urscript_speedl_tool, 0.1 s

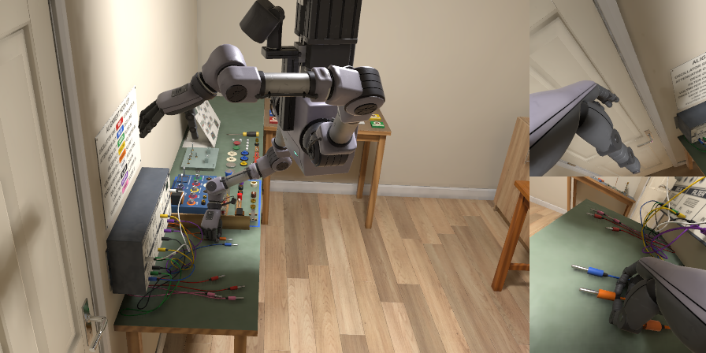R -150 1307 1870, 19 98 -6, -32 1 -95, 0, tips 16 36 107, 22 57 109, 5 44 75, -11 40 66, -27 38 60. L -203 483 1131, -17 98 14, 98 16 8, 96, tips 15 12 123, 26 -105 124, 5 -106 125, -16 -106 122, -40 -102 103. Base. Camera 2103, 2 47 88, 100 -4 0

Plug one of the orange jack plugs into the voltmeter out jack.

speedl(in_tool([0.000, 0.000, 0.000, -0.02, 0.00, 0.12]), a=5) # right
rq_move(255) # right
set_thumb([0.000, 0.000, 0.000]) # right
set_index([-0.011, -0.016, 0.009]) # right
set_middle([0.000, 0.000, 0.000]) # right
set_ring([0.000, 0.000, 0.000]) # right
set_little([0.000, 0.000, 0.000]) # right
speedl(in_tool([0.000, 0.000, 0.000, 0.00, 0.00, 0.00]), a=5) # left
rq_move(0) # left
set_thumb([0.000, 0.000, 0.000]) # left
set_index([0.000, 0.000, 0.000]) # left
set_middle([0.000, 0.000, 0.000]) # left
set_ring([0.000, 0.000, 0.000]) # left
set_little([0.000, 0.000, 0.000]) # left
set_base([0.000, 0.000, 0.00])
